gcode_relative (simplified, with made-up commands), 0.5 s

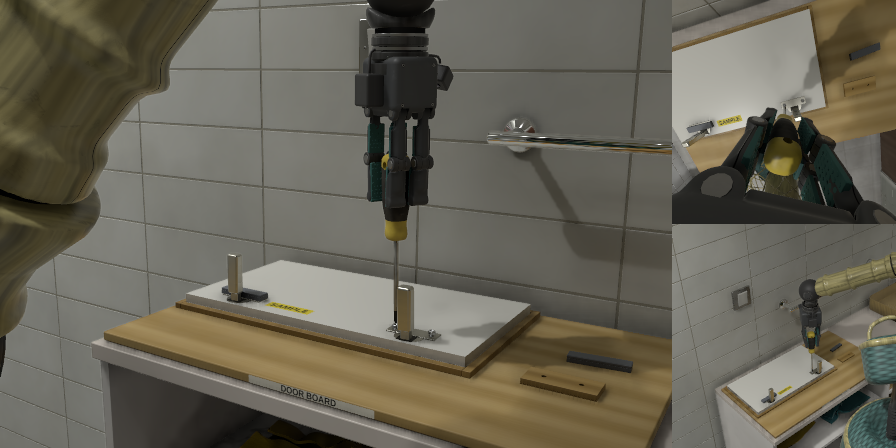R 638 -305 208, 1 0 -100, -60 -80 0, 31. Camera -139 -635 344, 87 46 -21, 47 -88 0

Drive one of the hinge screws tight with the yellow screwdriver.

G91 G1 X-2.5 Y-0.7 Z0.2 A-0.2 B0.3 C60.7 S21.4
